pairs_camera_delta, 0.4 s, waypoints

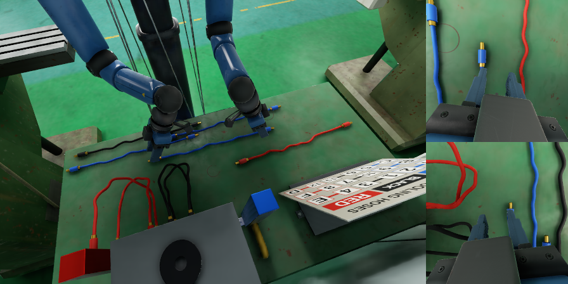R -206 39 653, -38 70 61, -43 -72 55, 36. L 186 -47 717, 47 46 75, 12 81 -57, 36. Base. Camera 667, -4 -50 -87

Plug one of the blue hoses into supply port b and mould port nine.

R: position x=-7 y=-1 z=+32 rotation rx=-0.2 ry=+5.2 rz=+7.9 | L: position x=+24 y=-28 z=+18 rotation rx=+5.8 ry=-1.2 rz=-8.8
